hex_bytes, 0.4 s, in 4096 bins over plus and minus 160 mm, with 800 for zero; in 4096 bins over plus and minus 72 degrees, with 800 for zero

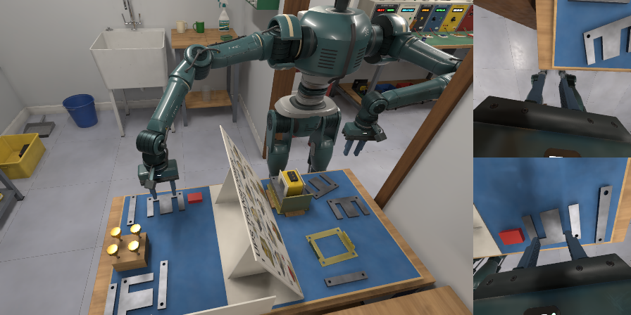R -211 630 525, 2 100 0, -96 2 -27, 50. L 459 589 716, 0 100 0, -100 0 -1, 30. Base. Camera 693, 3 66 75, 100 -4 0

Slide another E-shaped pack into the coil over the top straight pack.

7F283285F7EE7FE7FE8C9800800800800800800BB2800800800
